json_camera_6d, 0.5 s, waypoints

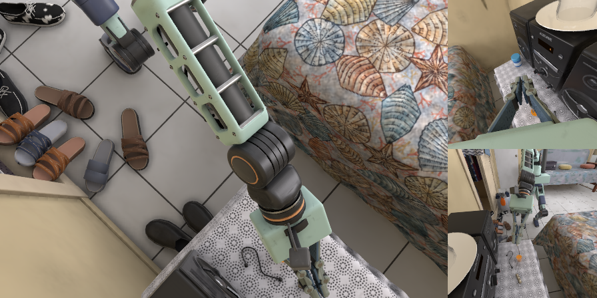R 154 230 587, 38 80 47, -88 47 -8, 3. Camera 865, 0 -17 -99
{"arm": {"position": [0.154, 0.230, 0.587], "rotation": [0.285, 0.383, -0.879, -0.881, 0.466, -0.082], "gripper": 0.003}}

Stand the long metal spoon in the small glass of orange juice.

{"arm": {"position": [0.151, 0.238, 0.625], "rotation": [0.285, 0.382, -0.879, -0.881, 0.467, -0.083], "gripper": 0.000}}
